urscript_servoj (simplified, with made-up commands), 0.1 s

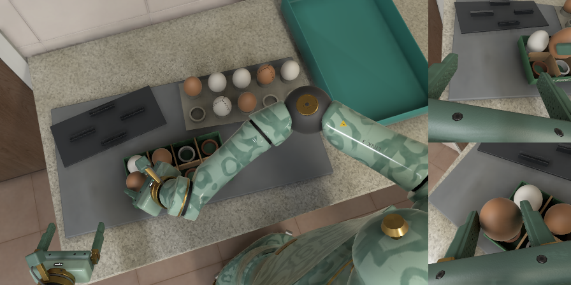R joints 87 -13 -108 80 61 -72 -73, 471 196 149, 64 32 -70, 44 -90 0, 51. L joints -15 66 9 114 -102 44 -39, 448 364 172, 69 -48 -54, -57 -82 0, 100. Torso joints 527. Base. Camera 188 166 1044, 27 -19 -94, -58 -81 0
right: servoj([1.5223, -0.2209, -1.8846, 1.3961, 1.0620, -1.2638, -1.2721])
right: rq_move(137)
left: servoj([-0.2565, 1.1535, 0.1559, 1.9862, -1.7847, 0.7682, -0.6878])
left: rq_move(23)
set_torso([0.527])
set_base([0.000, 0.000, 0.0000])

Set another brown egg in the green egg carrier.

right: servoj([1.5121, -0.2201, -1.8920, 1.3928, 1.0472, -1.2567, -1.2689])
right: rq_move(142)
left: servoj([-0.2562, 1.1534, 0.1555, 1.9868, -1.7857, 0.7680, -0.6867])
set_base([0.000, 0.000, 0.0005])
